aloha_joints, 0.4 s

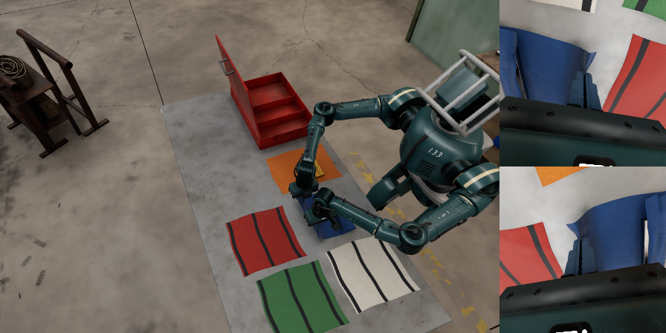R joints 85 22 -90 76 86 -87 -36, 535 -95 61, -1 -1 -100, -100 0 1, 2. L joints 84 14 -89 71 85 -88 -34, 534 43 63, 0 0 -100, 100 -2 0, 2. Torso joints 339. Base. Camera 987 610 1319, -19 -59 -78, -94 34 -3
[1.474, 0.246, -1.555, 1.242, 1.486, -1.529, -0.591, 0.01, 1.483, 0.376, -1.576, 1.318, 1.501, -1.522, -0.624, 0.02, 0.339, 0.000, 0.000, 0.000]

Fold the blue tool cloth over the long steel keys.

[1.534, 0.303, -1.507, 1.407, 1.529, -1.612, -0.486, 0.00, 1.552, 0.437, -1.552, 1.476, 1.553, -1.589, -0.529, 0.02, 0.341, 0.000, 0.000, 0.000]
